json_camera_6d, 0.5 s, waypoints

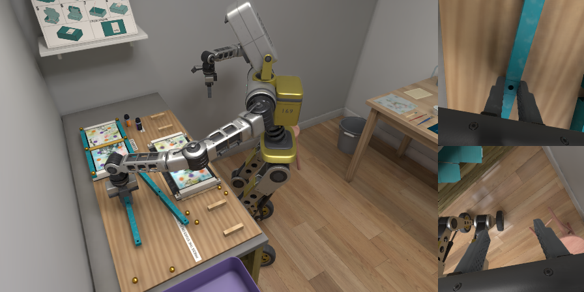R -55 -310 1656, 1 77 63, -6 -63 77, 66. L -367 225 1146, 1 77 63, 91 -27 32, 19. Base. Camera 944, -1 -77 -63
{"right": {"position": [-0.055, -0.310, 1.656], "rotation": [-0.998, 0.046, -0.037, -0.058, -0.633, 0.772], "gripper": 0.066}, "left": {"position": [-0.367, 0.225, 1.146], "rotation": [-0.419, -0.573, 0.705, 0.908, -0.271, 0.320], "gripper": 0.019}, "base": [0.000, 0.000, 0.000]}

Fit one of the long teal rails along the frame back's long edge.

{"right": {"position": [-0.055, -0.310, 1.656], "rotation": [-0.998, 0.046, -0.037, -0.058, -0.633, 0.772], "gripper": 0.066}, "left": {"position": [-0.367, 0.209, 1.133], "rotation": [-0.419, -0.573, 0.704, 0.908, -0.270, 0.320], "gripper": 0.000}, "base": [0.000, 0.000, 0.000]}
